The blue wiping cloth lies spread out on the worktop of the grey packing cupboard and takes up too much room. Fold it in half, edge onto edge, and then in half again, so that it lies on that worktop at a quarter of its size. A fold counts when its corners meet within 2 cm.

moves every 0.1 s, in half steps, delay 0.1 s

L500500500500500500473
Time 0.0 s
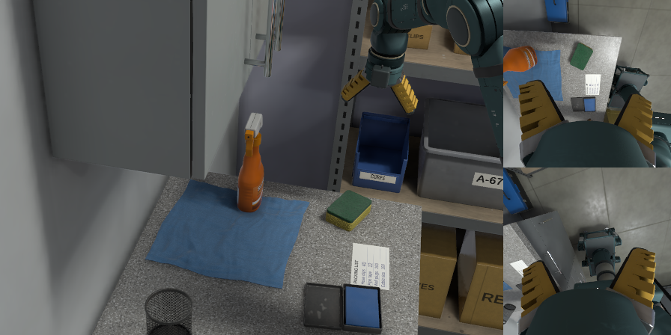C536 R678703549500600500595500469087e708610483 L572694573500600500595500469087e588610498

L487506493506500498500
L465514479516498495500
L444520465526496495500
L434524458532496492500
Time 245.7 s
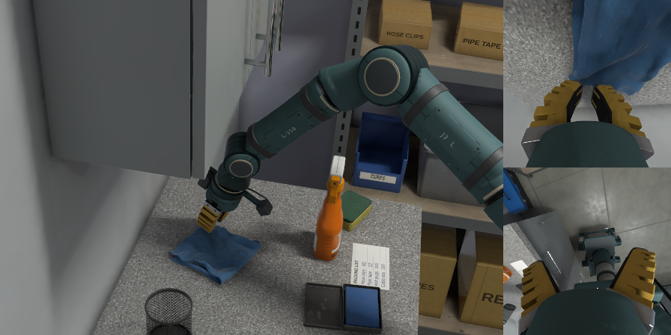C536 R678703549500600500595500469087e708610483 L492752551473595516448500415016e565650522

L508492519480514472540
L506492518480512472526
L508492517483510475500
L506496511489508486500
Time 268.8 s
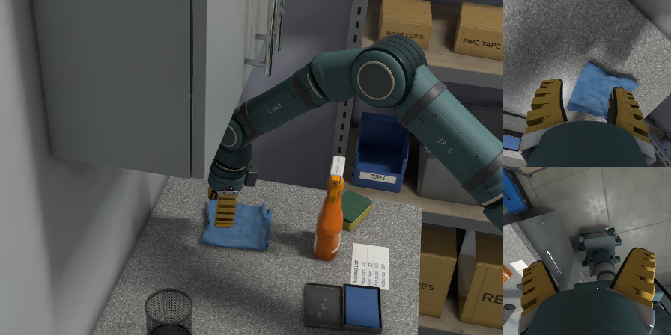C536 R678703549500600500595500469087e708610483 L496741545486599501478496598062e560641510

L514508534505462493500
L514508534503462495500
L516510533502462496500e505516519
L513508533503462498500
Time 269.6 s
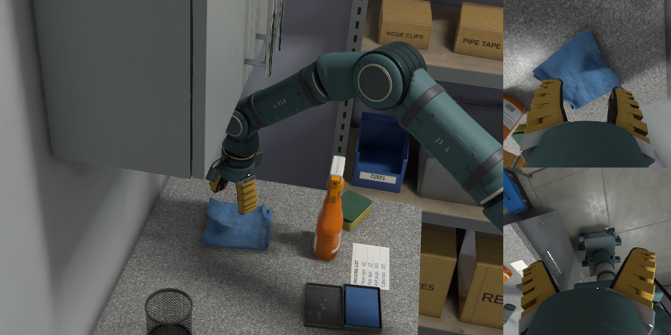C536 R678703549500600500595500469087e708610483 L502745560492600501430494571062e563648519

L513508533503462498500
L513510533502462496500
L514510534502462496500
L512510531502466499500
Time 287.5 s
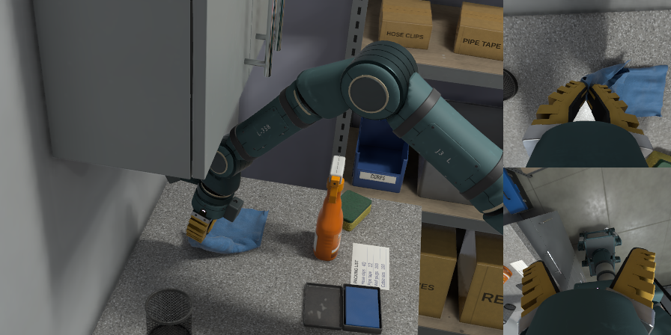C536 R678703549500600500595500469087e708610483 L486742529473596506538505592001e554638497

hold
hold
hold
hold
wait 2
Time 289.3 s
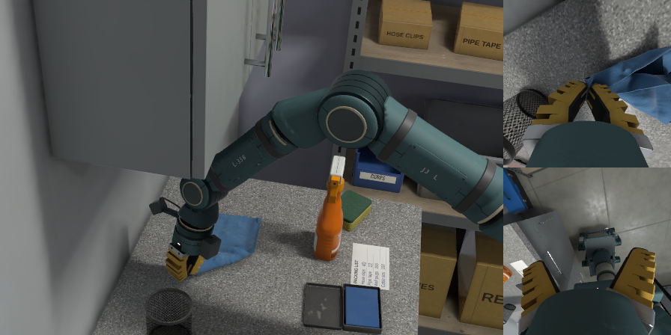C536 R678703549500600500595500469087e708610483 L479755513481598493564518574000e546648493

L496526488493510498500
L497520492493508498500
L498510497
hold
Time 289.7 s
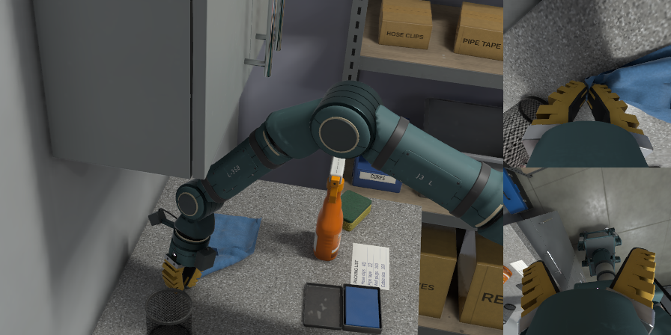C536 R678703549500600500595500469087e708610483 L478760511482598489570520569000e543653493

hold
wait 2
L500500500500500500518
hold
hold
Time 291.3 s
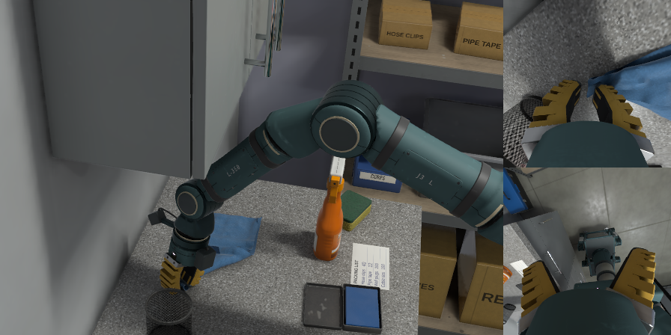C536 R678703549500600500595500469087e708610483 L478759510482598489570520569020e544653493

L496470498
L500470500500500500540
L510472515504494499540
L520476532508488497540
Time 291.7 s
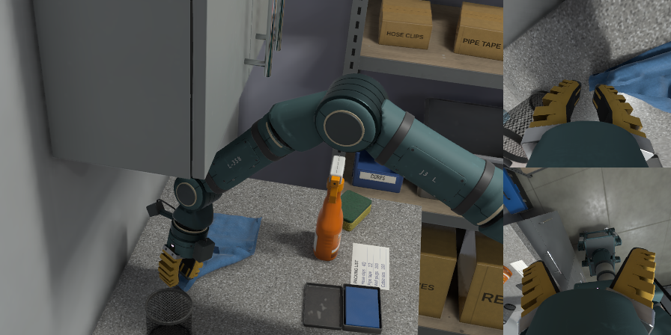C536 R678703549500600500595500469087e708610483 L478753510482598489570520569020e545649492

L532480546509482495540
L535482554512480496540
L536486558512480496529
L534488560512480496500
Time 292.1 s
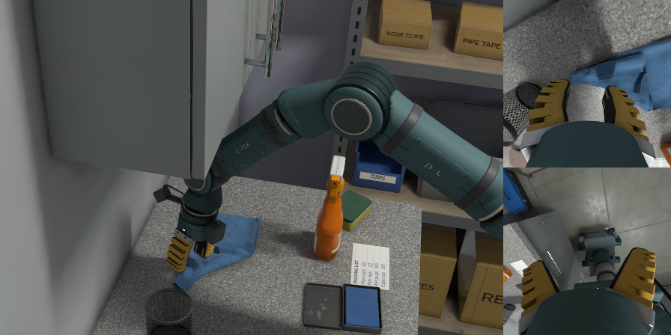C536 R678703549500600500595500469087e708610483 L483748518486599494562514577059e548645494

L535492557512480496500
L530496550510482497500
L524498540508486497500
L515500529506490498500
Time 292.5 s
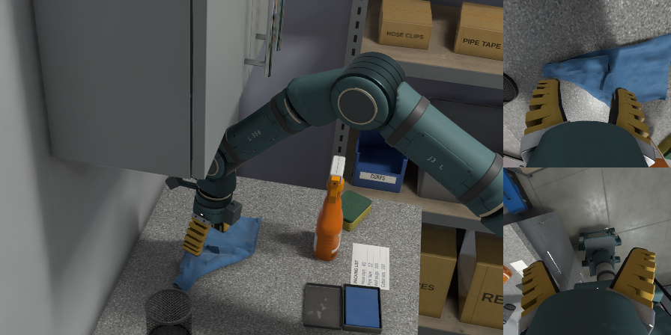C536 R678703549500600500595500469087e708610483 L490747530489599500551506586067e551643498

L508500514
hold
L500500500
hold
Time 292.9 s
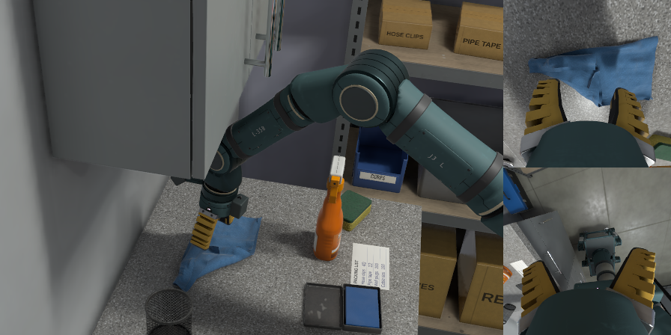C536 R678703549500600500595500469087e708610483 L492746534489599502547503588067e552643499

L498502501500502500465
L501510504499514496500
L502518506497528492500
L504524505495536491500
L502524506497536492500
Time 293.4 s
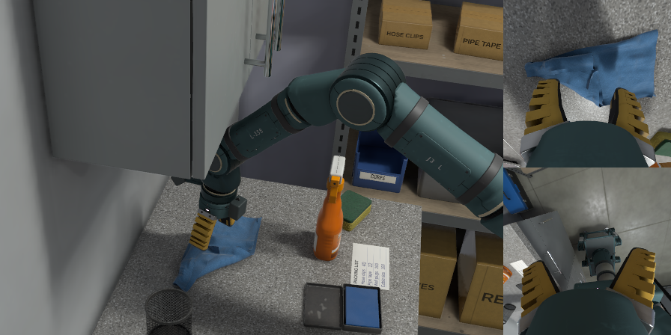C536 R678703549500600500595500469087e708610483 L493748535492600502555503583067e550645499

L502526503497536492500e478530492
L501526504497536492500
L500532500498524494500
L501534502499512496500
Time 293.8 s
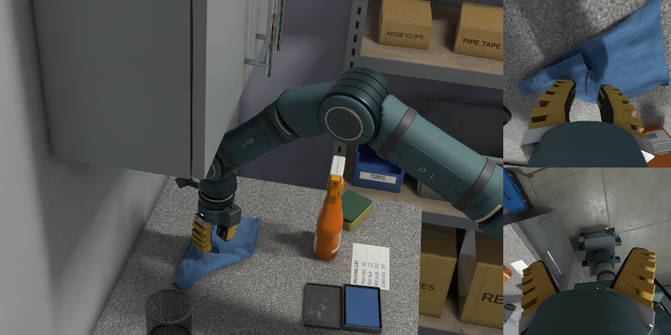C536 R678703549500600500595500469087e708610483 L493754536498600500575501566034e546651497

L501530502
L500522500500502500500
L500514500
L500506500500500500497
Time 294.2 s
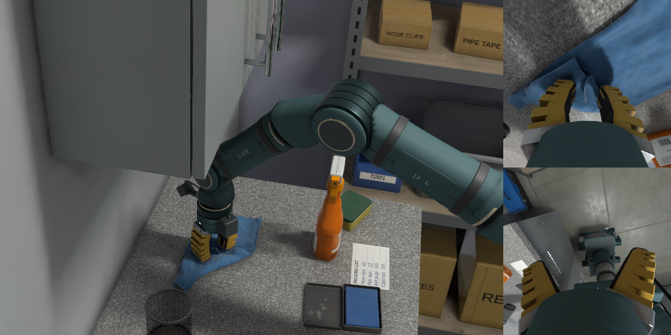C536 R678703549500600500595500469087e708610483 L493760536500600500579500562034e544655498

hold
L500504500500500500490
hold
hold
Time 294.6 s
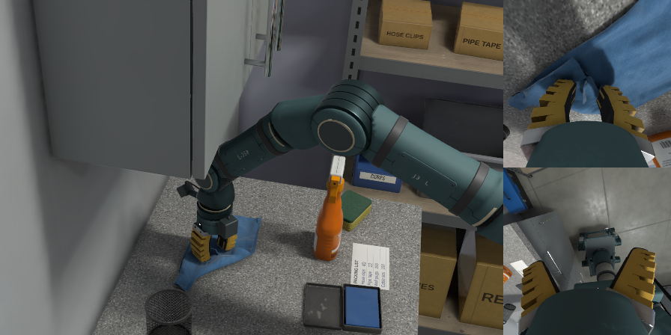C536 R678703549500600500595500469087e708610483 L493760536500600500579500562034e544656498

L502500499500500500490
L502500499500500500490
L500500500500500500492
hold
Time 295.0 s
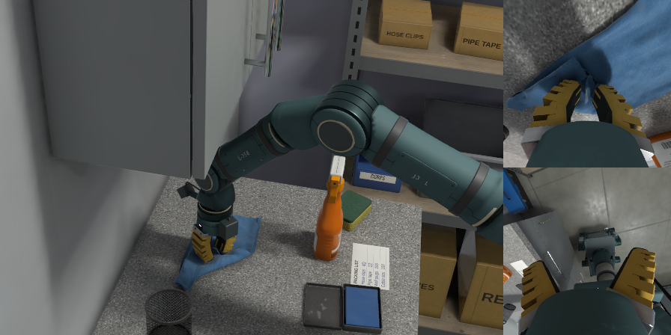C536 R678703549500600500595500469087e708610483 L493760536500600500579500561019e544656498

L500500500500500500493
L500500500500500500493
hold
hold
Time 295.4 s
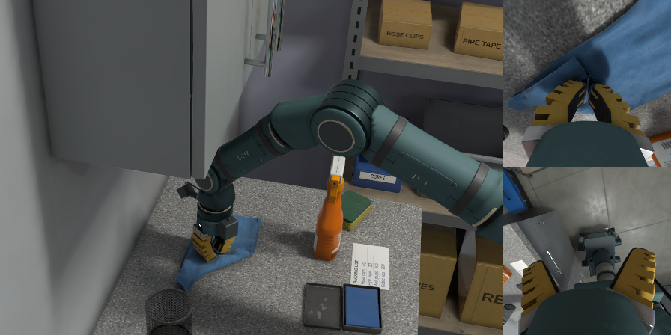C536 R678703549500600500595500469087e708610483 L493760536500600500579500561007e544656498

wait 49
L502494496500504500500
L504486492500508500500
L506478485500512500500
L508476481500516500500
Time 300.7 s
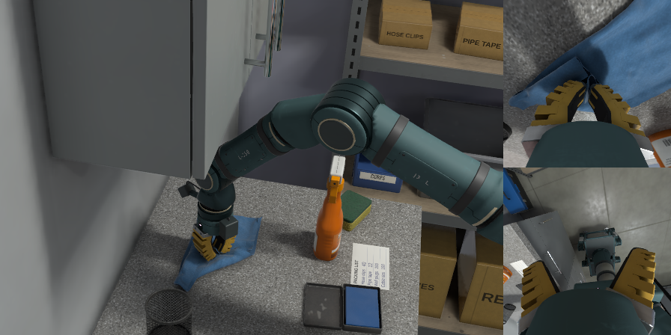C536 R678703549500600500595500469087e708610483 L493759535500600500580500559007e545654497

L510478474500518500493
L514480469500520500500
L516482465500520500500
L516484465500520500500
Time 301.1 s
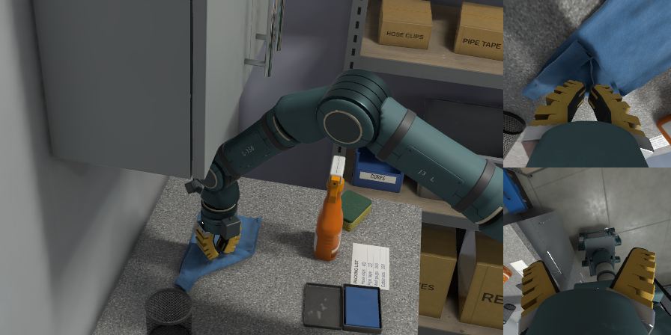C536 R678703549500600500595500469087e708610483 L496755530500600500587500549006e546648493

L516486465499520498500
L516490465499520498500
L511494476500514500500
hold
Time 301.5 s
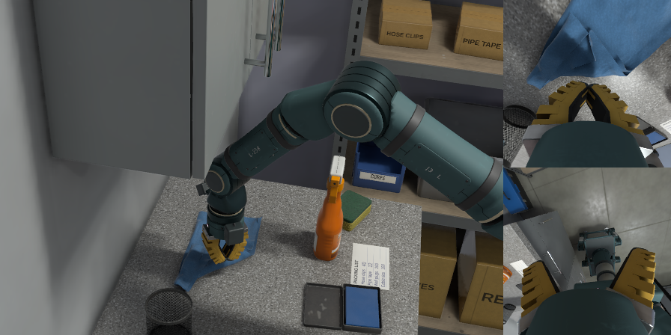C536 R678703549500600500595500469087e708610483 L499752523500600500593500536000e547642489

hold
hold
L493498513500490500540
L485494527500480500540
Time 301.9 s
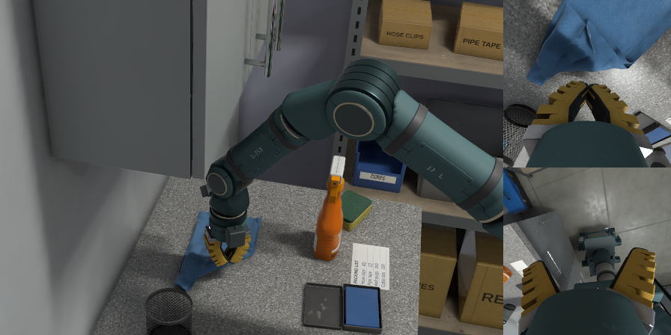C536 R678703549500600500595500469087e708610483 L499751521500600500594500533000e548641488

L483494539500474500540
L481494541500472500540
L484496535500476500540
L487494526500480500540
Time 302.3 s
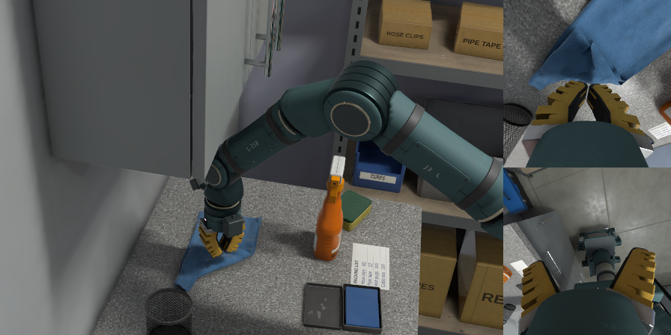C536 R678703549500600500595500469087e708610483 L496750528500600500588500548012e547644492

L493498513500488500523
hold
hold
hold
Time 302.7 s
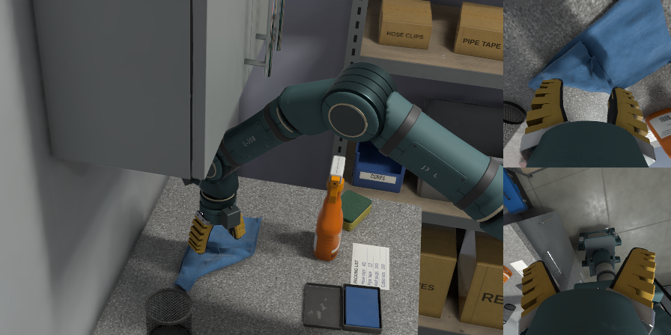C536 R678703549500600500595500469087e708610483 L494750531500600500583500556062e547646494

L502512509500498500466
L502528516500496500500
L504540515500496500500
L502540509500496500500
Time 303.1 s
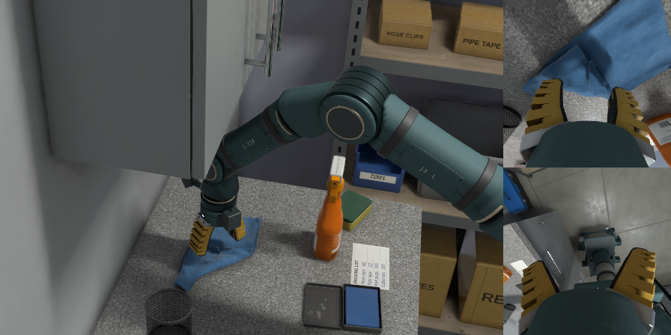C536 R678703549500600500595500469087e708610483 L495753533500600500582500558062e547648496

L501532504
L500526500
hold
hold
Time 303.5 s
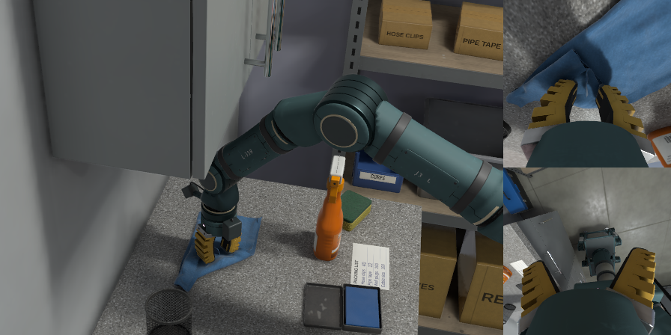C536 R678703549500600500595500469087e708610483 L495760534500600500581500559030e545653498

L500500500500500500497
L502500499500500500490
L500502500500500500490
L500500500500500500490
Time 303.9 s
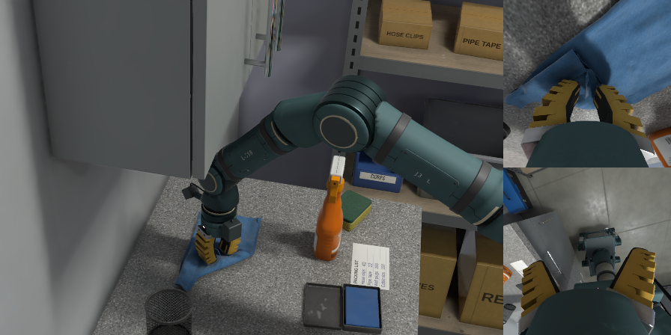C536 R678703549500600500595500469087e708610483 L495760534500600500581500559022e545654498

hold
hold
hold
L500500500500500500492
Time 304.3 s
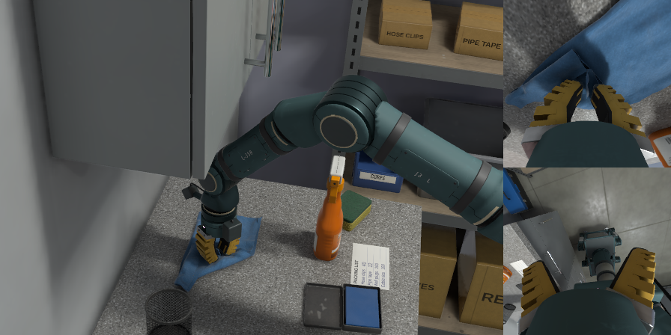C536 R678703549500600500595500469087e708610483 L495760534500600500581500559015e545654498

L500500500500500500492
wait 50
L500500500500500500506
hold
hold
